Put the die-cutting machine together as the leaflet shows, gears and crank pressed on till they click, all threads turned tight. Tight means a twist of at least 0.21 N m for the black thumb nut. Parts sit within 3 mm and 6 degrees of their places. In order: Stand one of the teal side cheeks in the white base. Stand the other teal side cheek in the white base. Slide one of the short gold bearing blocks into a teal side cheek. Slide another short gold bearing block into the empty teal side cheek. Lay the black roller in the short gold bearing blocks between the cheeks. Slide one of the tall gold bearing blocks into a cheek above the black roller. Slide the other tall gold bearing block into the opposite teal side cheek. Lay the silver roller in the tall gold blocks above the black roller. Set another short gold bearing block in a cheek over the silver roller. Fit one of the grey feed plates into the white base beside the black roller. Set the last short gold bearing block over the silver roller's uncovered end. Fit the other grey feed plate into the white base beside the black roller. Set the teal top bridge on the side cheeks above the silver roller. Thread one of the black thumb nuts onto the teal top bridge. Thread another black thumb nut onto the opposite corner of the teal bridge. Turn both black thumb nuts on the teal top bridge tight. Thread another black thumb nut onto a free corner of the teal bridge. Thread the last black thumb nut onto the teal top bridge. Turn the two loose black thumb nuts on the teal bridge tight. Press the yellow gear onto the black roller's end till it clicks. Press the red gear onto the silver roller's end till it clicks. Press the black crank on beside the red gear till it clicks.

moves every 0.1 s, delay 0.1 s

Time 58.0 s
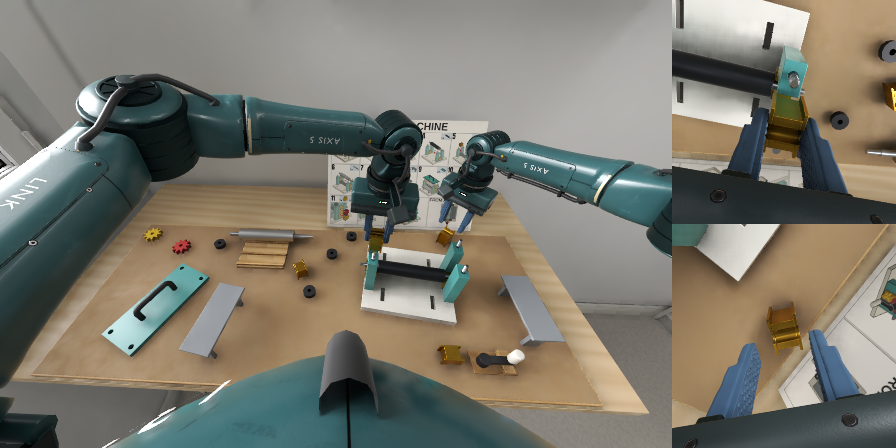C545 R579617366500600500431500573039e604545297 L524596337501600499402501518027e454528315

R500521500500499499500 L500503500
R500518500 L500503500
R500512500500500500500 L500504500
R500506500
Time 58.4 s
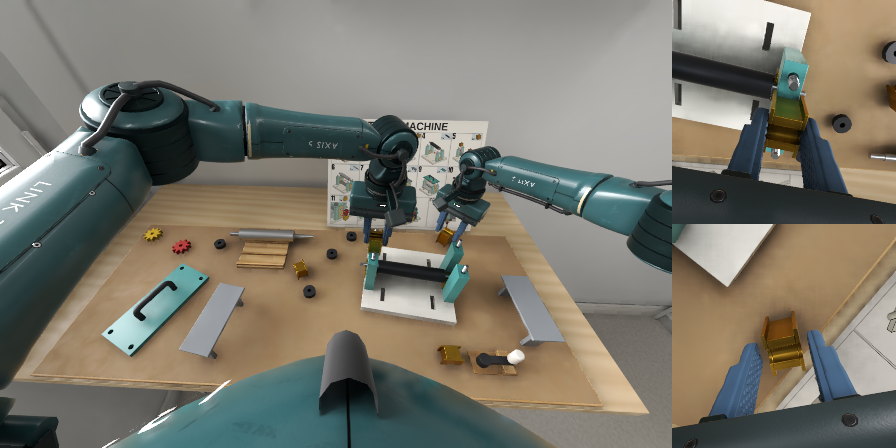C545 R579625367501600500431501572039e602549298 L524598337501600499402502518027e453529315

hold
hold
R499500500500500500461 L500509500
L500520500
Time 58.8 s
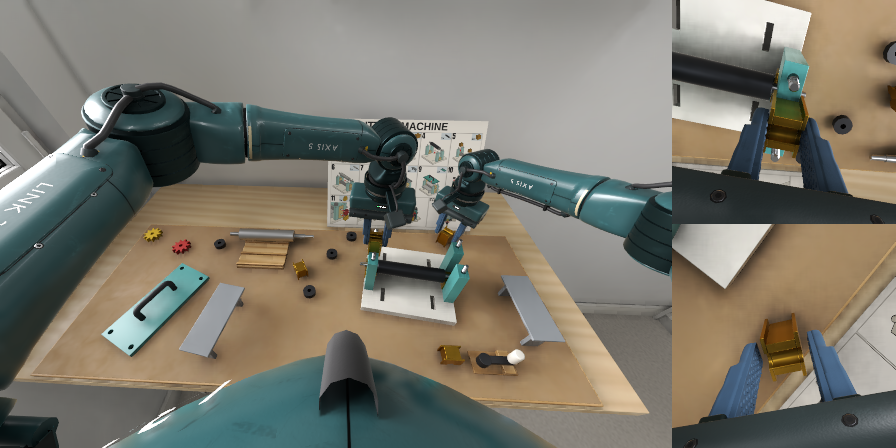C545 R579626367501600500431500572039e602550298 L524599337501600499402502518027e453530315

L501528500
L500529499
L500523499
L500515500
